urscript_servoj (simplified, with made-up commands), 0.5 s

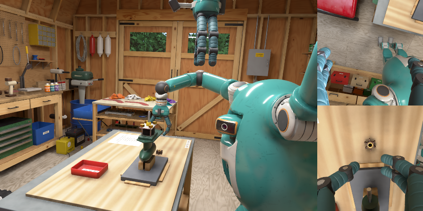R joints 84 86 -76 115 -83 79 59, 405 -318 138, 0 1 -100, -98 20 0, 36, tips 0 -27 146, 12 26 147, -12 26 146. L joints 8 144 29 88 -33 108 -64, 305 316 504, 0 0 -100, 0 -100 0, 126, tips 0 75 145, 12 -74 147, -12 -74 147. Torso joints 480. Base. Camera 384 862 485, 3 -98 -17, -100 -4 5
right: servoj([1.4608, 1.5003, -1.3351, 2.0109, -1.4509, 1.3732, 1.0295])
right: rq_move(183)
right: set_thumb([0.000, -0.027, 0.146])
right: set_index([0.012, 0.026, 0.147])
right: set_middle([-0.012, 0.026, 0.146])
left: servoj([0.1440, 2.5118, 0.5138, 1.5316, -0.5833, 1.8800, -1.1245])
left: rq_move(0)
left: set_thumb([0.000, 0.075, 0.145])
left: set_index([0.012, -0.074, 0.147])
left: set_middle([-0.012, -0.074, 0.147])
set_torso([0.480])
set_base([0.000, 0.000, 0.0000])

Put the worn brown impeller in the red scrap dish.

right: servoj([1.3128, 1.4633, -1.3899, 1.9941, -1.5993, 1.2214, 1.0336])
set_base([0.000, 0.000, -0.0001])
